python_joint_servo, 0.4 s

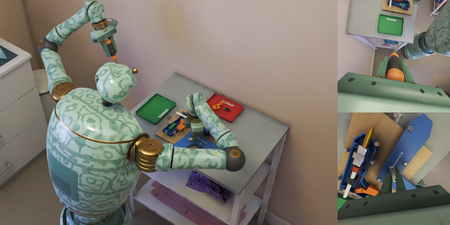R joints 100 54 -74 129 -131 125 70, 444 -211 46, -1 0 -100, -63 -77 0, 11. L joints 124 69 -65 106 -103 135 92, 448 293 256, 0 -43 -90, -100 0 0, 31. Torso joints 149. Base. Camera -623 -1019 1514, 53 48 -70, 67 -75 0
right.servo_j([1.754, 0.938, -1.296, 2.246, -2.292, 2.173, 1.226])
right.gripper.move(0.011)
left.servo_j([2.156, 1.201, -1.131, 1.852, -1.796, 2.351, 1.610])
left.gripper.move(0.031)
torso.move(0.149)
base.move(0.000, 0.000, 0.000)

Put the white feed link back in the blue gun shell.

right.servo_j([1.768, 0.939, -1.291, 2.246, -2.283, 2.185, 1.220])
right.gripper.move(0.000)
left.gripper.move(0.000)
